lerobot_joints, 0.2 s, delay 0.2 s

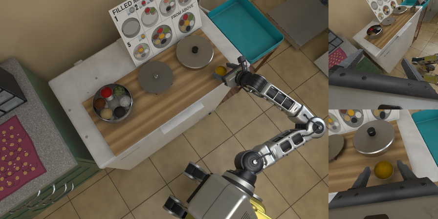R joints 92 123 -77 123 -101 58 24, 331 -552 916, 71 -25 -66, -34 -94 0, 76. L joints 84 69 -21 107 -57 92 -34, 352 246 1137, 43 -74 -52, -88 -20 -43, 110. Torso joints 233. Base. Camera 299 -8 1888, 15 -23 -96, -84 -54 0
{"right_j1.pos": 92.2, "right_j2.pos": 123.0, "right_j3.pos": -76.8, "right_j4.pos": 123.0, "right_j5.pos": -100.9, "right_j6.pos": 57.7, "right_j7.pos": 24.0, "right_grip.pos": 69, "left_j1.pos": 83.9, "left_j2.pos": 68.9, "left_j3.pos": -21.0, "left_j4.pos": 107.2, "left_j5.pos": -56.8, "left_j6.pos": 91.6, "left_j7.pos": -34.3, "left_grip.pos": 100, "t1.pos": 232.6, "forward.pos": 0.0, "left.pos": 0.0, "turn_left.pos": 0.0}

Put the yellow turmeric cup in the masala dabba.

{"right_j1.pos": 92.1, "right_j2.pos": 122.9, "right_j3.pos": -76.7, "right_j4.pos": 123.3, "right_j5.pos": -101.5, "right_j6.pos": 57.9, "right_j7.pos": 24.9, "right_grip.pos": 43, "left_j1.pos": 83.9, "left_j2.pos": 68.9, "left_j3.pos": -20.9, "left_j4.pos": 107.1, "left_j5.pos": -56.8, "left_j6.pos": 91.6, "left_j7.pos": -34.3, "left_grip.pos": 100, "t1.pos": 232.6, "forward.pos": -0.1, "left.pos": 0.0, "turn_left.pos": 0.0}
